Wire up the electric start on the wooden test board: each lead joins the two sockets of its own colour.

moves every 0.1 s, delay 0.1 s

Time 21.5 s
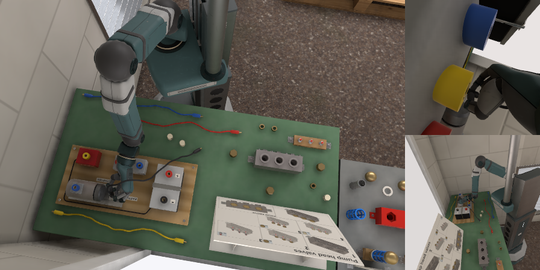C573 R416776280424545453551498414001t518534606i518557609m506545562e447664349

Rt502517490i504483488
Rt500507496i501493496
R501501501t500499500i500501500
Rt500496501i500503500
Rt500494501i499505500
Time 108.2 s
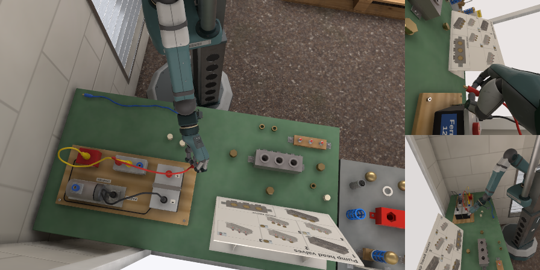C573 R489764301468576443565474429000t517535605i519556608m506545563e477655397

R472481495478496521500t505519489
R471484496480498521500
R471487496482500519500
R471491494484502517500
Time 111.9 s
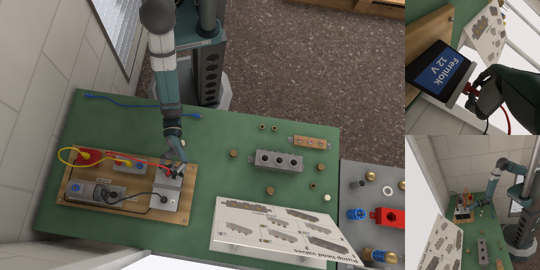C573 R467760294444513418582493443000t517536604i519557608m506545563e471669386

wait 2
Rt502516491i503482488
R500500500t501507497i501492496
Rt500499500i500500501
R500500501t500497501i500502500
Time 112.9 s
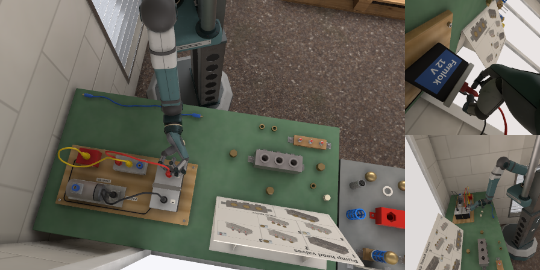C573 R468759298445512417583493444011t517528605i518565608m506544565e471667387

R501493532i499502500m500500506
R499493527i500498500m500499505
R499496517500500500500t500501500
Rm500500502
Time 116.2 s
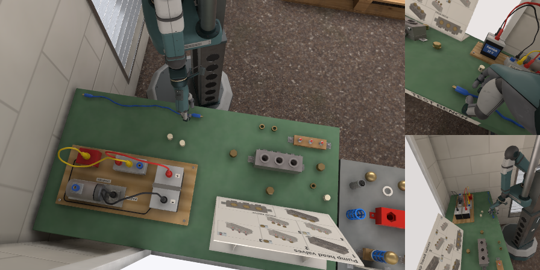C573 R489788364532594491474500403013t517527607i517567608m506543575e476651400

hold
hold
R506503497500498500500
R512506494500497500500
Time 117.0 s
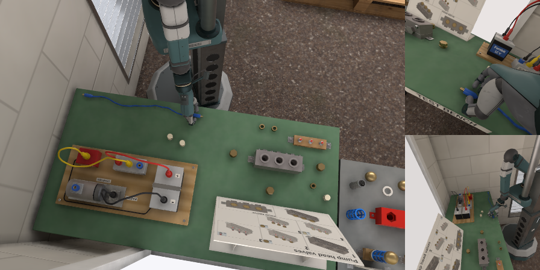C573 R494792361532595493479500402013t517527607i517567608m506543575e479655397

R501506500
hold
hold
Rt500505500i500495500
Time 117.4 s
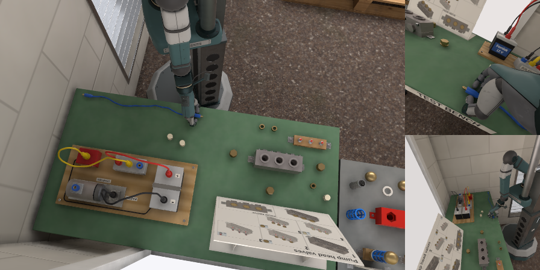C573 R494794361532594493479500402013t517527606i517567608m506543575e480657395

hold
hold
Ri501495500
Ri501495500
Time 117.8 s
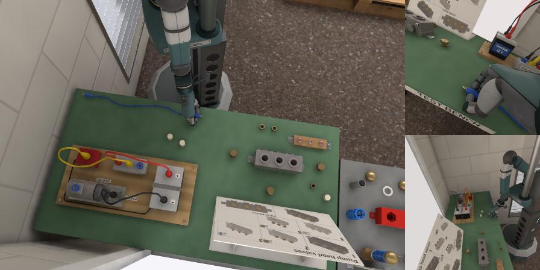C573 R494794361532594493479500402006t518531606i518562608m506543574e480657395

Rt500497500i501495500
Rt500496500i501495500
Rt500501499i500498499
Rt501511496i501491495m500500498
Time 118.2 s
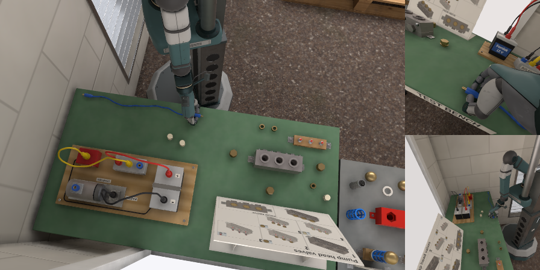C573 R494794361532594493479500402005t518530606i519558608m506543574e480657395

Rt502520491i503485489m500500497
R499499501t502521489i504483487m500500497
R499496500i504483488m500500497
R500492500t502521489i504481488m500500497
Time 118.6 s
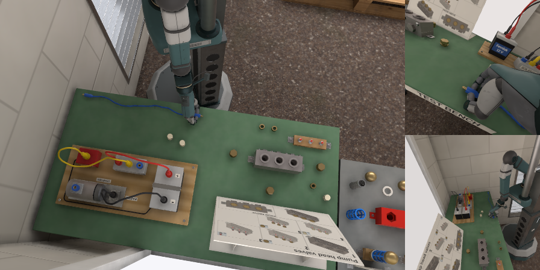C573 R494794361532594493479500402001t518534605i519556606m506543572e480657395

R500487500m500500497
R500483500i504481487m500500497
R500481500
R500483501t503520487m500500497
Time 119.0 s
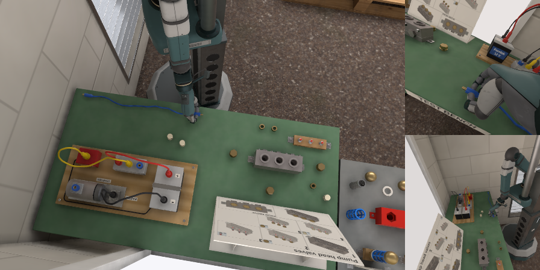C573 R494788361532594493479500402000t517534606i519556608m507543568e479653399

hold
R500497500m500500497
hold
hold
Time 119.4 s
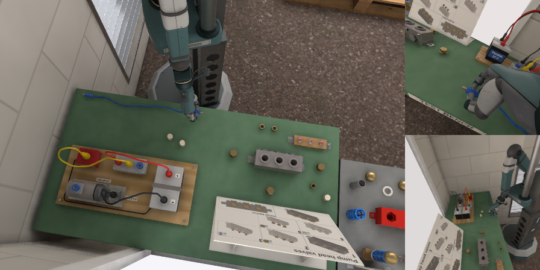C573 R494785361532594493479500402000t518535606i519556608m507543565e478649403

R498489498498497503500i504480486m500501499
R497478496496493506500
R494473493493490509500
R492474491491488511500
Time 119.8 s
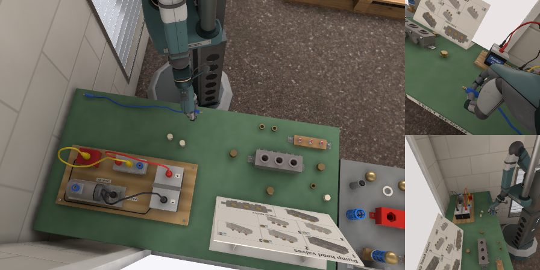C573 R493780360528596492483497401000t518535606i519556608m507544564e477645406

R491476488490486514500
R489476487489485516500
R487475485488485518500
R485475483487484521500
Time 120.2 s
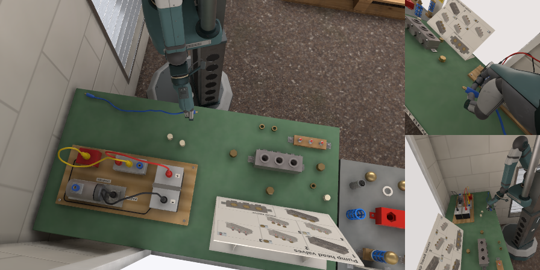C573 R488769354509598481508480402001t518535606i519556608m507544563e474639414

R482476481486484523500
R480478480486485524500
R477480478487487525500
R474482476487488525500
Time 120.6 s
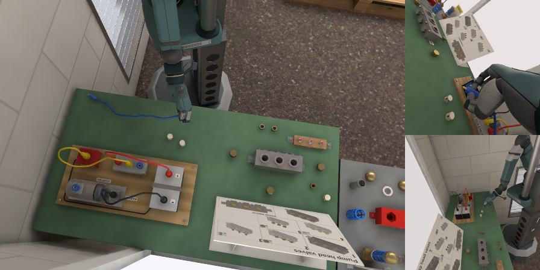C573 R479759346483591462538471412001t518535606i519556608m507544563e471635420

R470486474486490526500
R467491472486492527500
R464498469487495526500
R461506468488497524500
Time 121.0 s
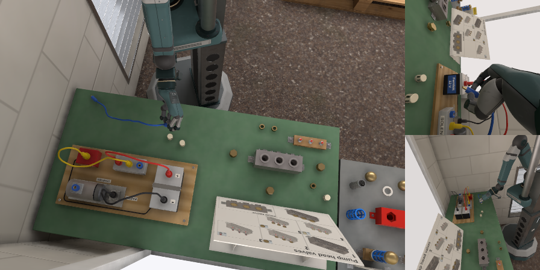C573 R468753336460574445558474423001t518535606i519556608m507544563e468637417

R461513467489499522500
R462517467490500520500
R465520467490501518500
R470522468492501516500
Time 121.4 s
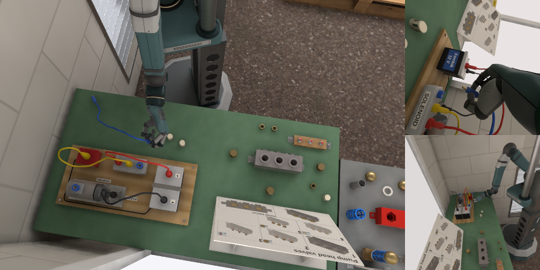C573 R449757320440545434567484427001t518535606i519556608m507544563e463648402

R478522470494500514500
R486519474496500512500
R492517481497499509500
R497514487499499506500
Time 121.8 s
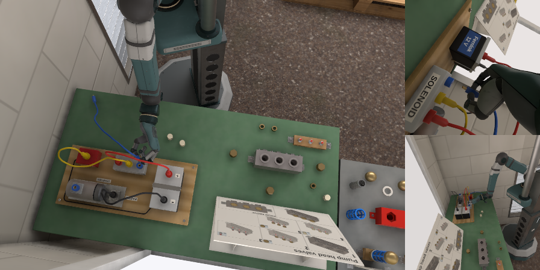C573 R440765308432528432569492428001t518535606i519556608m507544563e458663390

R500509494
hold
hold
hold
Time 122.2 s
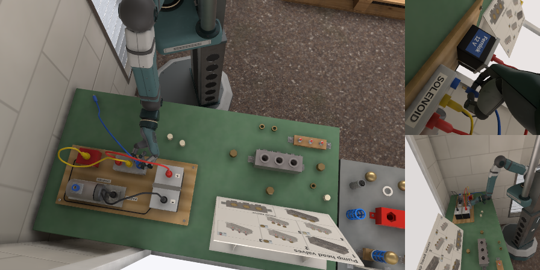C573 R439768306432525431570495429001t518535606i519556608m507544563e457668387

R499501498505500498500
R498503497509501496500
R499504498507501496500
R500505500
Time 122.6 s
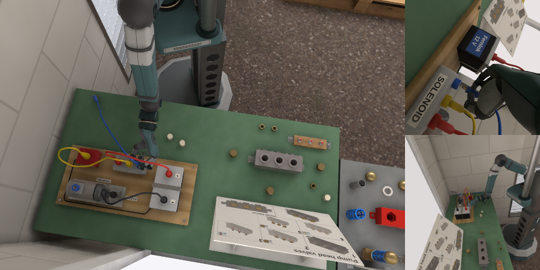C573 R439769305432532434569497428001t518535606i519556608m507544563e457666388

R500505500
R500506500
R500506501
R500506501
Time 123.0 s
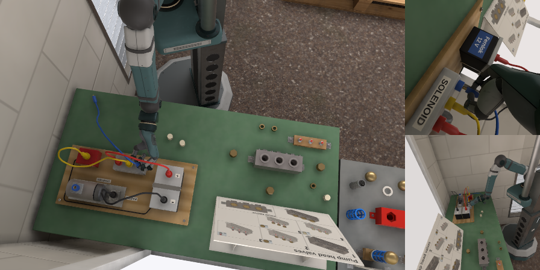C573 R439771305432534434569497428001t518535606i519556608m507544563e457667388

hold
R500504500
hold
hold
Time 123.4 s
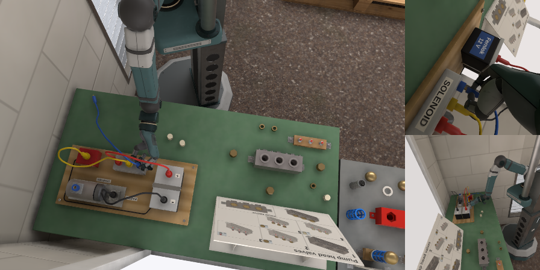C573 R439772305432534434569497428000t517535606i519556608m507544563e457668387

R500506500
R499509500
R499511500
R499513501
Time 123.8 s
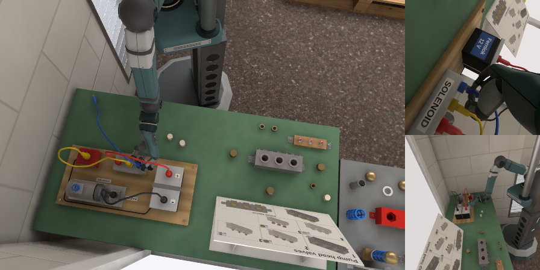C573 R439773305432533434569497428000t516535606i519556608m507544563e457668387

R499512501
hold
hold
R499504500
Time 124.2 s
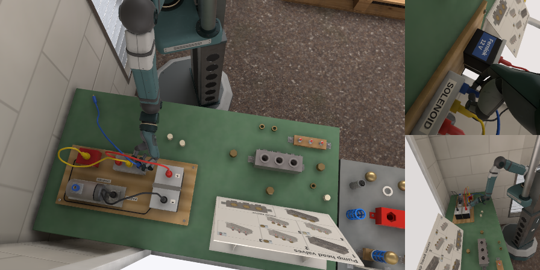C573 R439774305432533434569497428000t515535606i519556608m507544563e457670386

R499500500
R499496500
R499492500
R500489500
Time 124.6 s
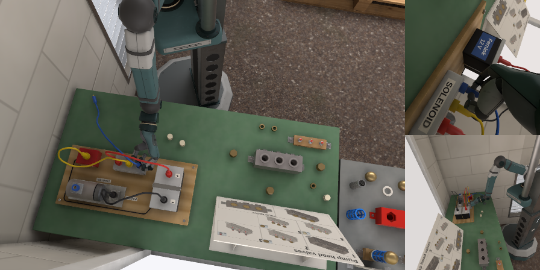C573 R439773305432534435569498428001t518535606i519556608m507544563e457668387

R500486499
hold
R500498501
hold
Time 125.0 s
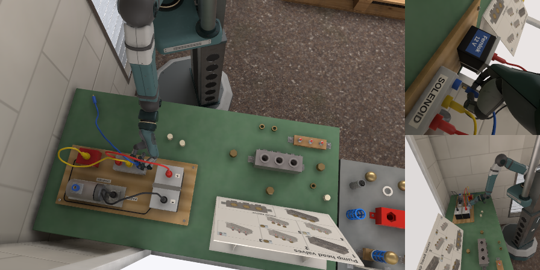C573 R439769305432534434569497428001t518535606i519556608m507544563e457665389

hold
hold
hold
R501501502497499504500
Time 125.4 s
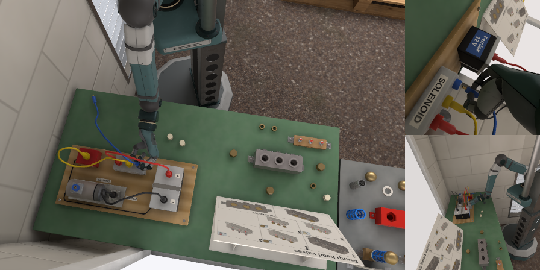C573 R439770305432534434569497428000t518535606i519556608m507544563e457665389

R501503504494498507500
R501505504495499505500
R500506502t501520487m500501499
R500506500499500500500
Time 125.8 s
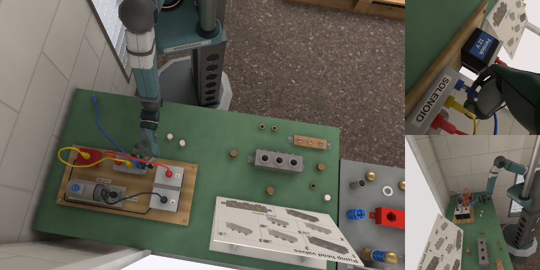C573 R439771306432526432570498429001t518535606i519556608m507544563e457669387

R500506500
R500505500
hold
hold
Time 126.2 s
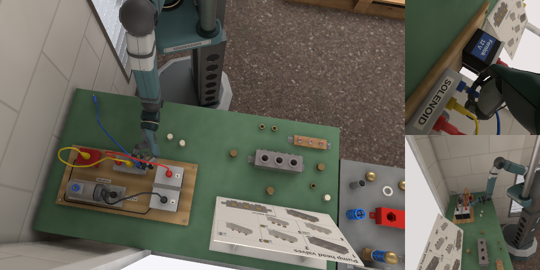C573 R440772306432525431570497429001t516535606i519556608m506545563e457670386

hold
R499507502
R499510502
R499511502
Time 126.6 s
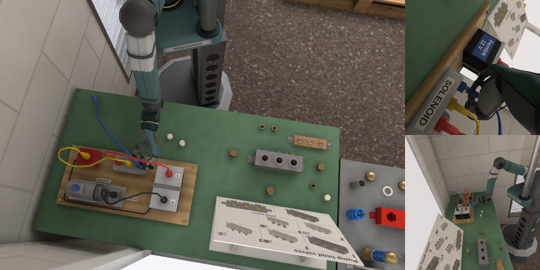C573 R440772306432525431570497429001t516535606i519556608m506545562e457671386

R499513502
hold
hold
hold
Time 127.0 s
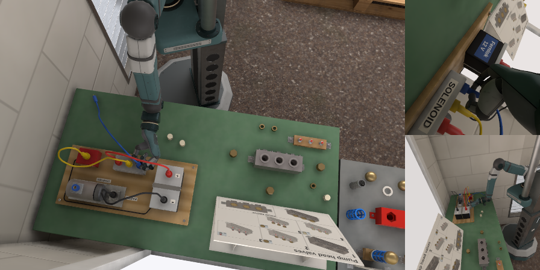C573 R440774306432525431570497429001t515535606i518557608m506545562e457673385

R499505502
R499501502
R499499502
R499499502
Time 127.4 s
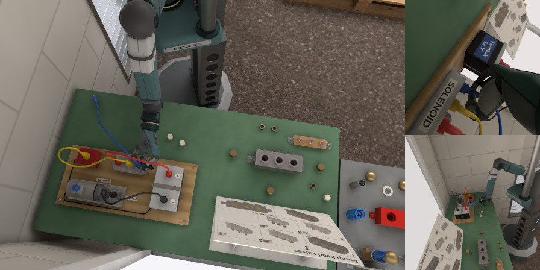C573 R440774306432525432570497429001t516535606i519557608m506545562e457672385

R499499502
hold
hold
Rt501512494i502488493
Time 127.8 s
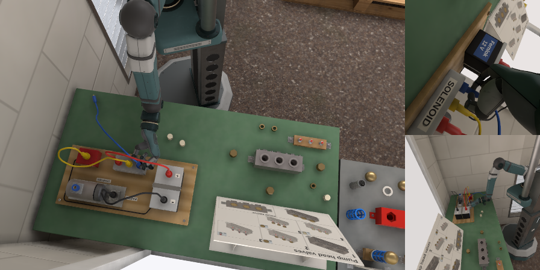C573 R439773306432525432570497429001t517535606i519557608m506545562e457671385

R500501501t500501500i500498500
Rt499498500i499501500
R500502503t499496500i497503499
R503500507t499491499i499510498m500499502
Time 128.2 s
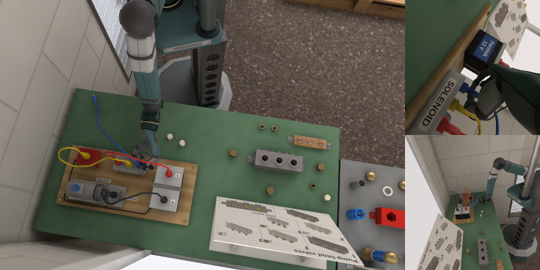C573 R439773306432525432570497429003t517533606i519559609m506545562e457672385

R507498514500499500500t500490501i498511498m500498506
R509495524t500495501m500498507
R508493530500499500500t501499500i499503500m500499507
R506492531i500499500m500500506
